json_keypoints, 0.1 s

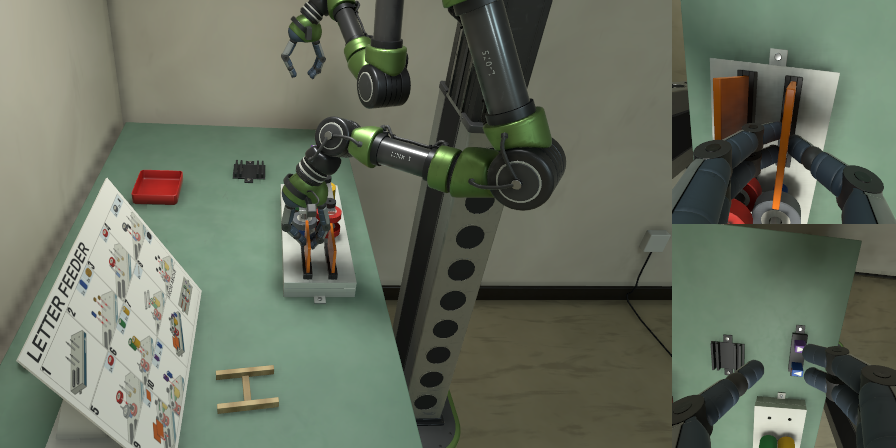R 236 -440 256, 0 0 -100, -98 -21 0, 34, tips 0 -26 145, 12 24 146, -12 25 146. L 237 147 102, -10 2 -99, 99 4 -10, 0, tips 0 10 145, 12 -8 147, -12 -8 146. Base. Camera 315 1087 773, -12 -82 -55, -99 8 9
{"right": {"points": [236.3, -440.4, 376.0, 262.4, -434.9, 256.0, 209.9, -445.9, 256.1], "thumb": [0.0, -26.3, 145.3], "index": [11.5, 24.3, 146.1], "middle": [-11.5, 24.6, 146.3]}, "left": {"points": [249.5, 144.7, 221.4, 247.2, 147.5, 101.0, 226.9, 146.7, 103.1], "thumb": [0.0, 9.5, 144.7], "index": [11.5, -7.7, 146.8], "middle": [-11.5, -8.3, 146.3]}, "base": [0.0, 0.0, 0.000]}

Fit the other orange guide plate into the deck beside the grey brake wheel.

{"right": {"points": [236.4, -440.6, 376.0, 262.5, -435.0, 256.0, 209.9, -446.0, 256.0], "thumb": [0.0, -25.5, 145.5], "index": [11.5, 23.8, 146.0], "middle": [-11.5, 24.1, 146.2]}, "left": {"points": [249.8, 144.6, 216.1, 247.3, 147.4, 95.8, 227.5, 146.7, 97.8], "thumb": [0.0, -5.2, 137.8], "index": [11.5, 5.5, 140.8], "middle": [-11.5, 4.6, 140.3]}, "base": [0.0, -0.2, 0.000]}
